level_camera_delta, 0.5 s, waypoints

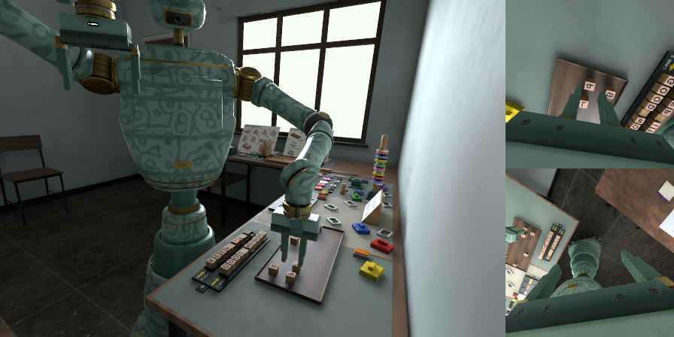R -305 -32 517, 0 100 0, -96 0 -27, 110. L 114 361 531, 0 100 1, -92 0 40, 31. Base. Camera 437, 1 24 97, 100 -4 0

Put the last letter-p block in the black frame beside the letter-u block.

L500548501500499500500 B500500500
